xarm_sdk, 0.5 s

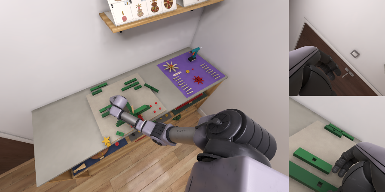R 611 -306 75, 7 13 -99, 88 -48 0, 36, tips 15 21 124, 23 72 125, 5 73 125, -11 40 66, -27 37 59. L 478 295 345, 69 8 -72, -73 12 -67, 42, tips 15 -18 124, 23 -76 125, 5 -75 125, -13 -76 122, -34 -76 109. Base. Head -60 58. Camera 194 -60 894, 27 -46 -84, -87 -50 0
right.set_servo_cartesian([610.7, -305.7, 75.2, -179.8, -8.1, 61.3])
right.set_gripper_position(318)
right.move_thumb(15.0, 21.4, 124.0)
right.move_index(22.7, 72.1, 125.1)
right.move_middle(5.0, 72.6, 124.9)
right.move_ring(-11.3, 39.8, 65.9)
right.move_little(-27.0, 37.3, 59.3)
left.set_servo_cartesian([477.9, 295.1, 344.8, -137.0, 8.3, -92.0])
left.set_gripper_position(375)
left.move_thumb(15.2, -18.1, 124.2)
left.move_index(23.1, -75.6, 125.2)
left.move_middle(5.0, -75.3, 125.1)
left.move_ring(-13.4, -76.3, 121.8)
left.move_little(-34.2, -76.5, 109.4)
base.move(0.0, 0.0, 0.0)
head.move(-60.2, 57.6)

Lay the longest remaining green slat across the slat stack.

right.set_servo_cartesian([610.3, -305.9, 65.1, -179.9, -8.2, 61.3])
right.set_gripper_position(315)
right.move_thumb(15.1, 21.1, 124.0)
right.move_index(22.7, 72.2, 125.0)
right.move_middle(5.0, 72.7, 124.9)
right.move_ring(-11.6, 40.6, 65.3)
right.move_little(-27.2, 38.0, 59.0)
left.set_servo_cartesian([477.8, 295.0, 344.5, -137.0, 8.3, -92.0])
left.set_gripper_position(374)
left.move_thumb(15.3, -18.0, 124.2)
left.move_index(22.9, -75.2, 125.2)
left.move_middle(5.0, -74.8, 125.3)
left.move_ring(-13.7, -76.0, 121.7)
left.move_little(-34.4, -76.3, 109.5)
base.move(0.1, 0.1, 0.0)
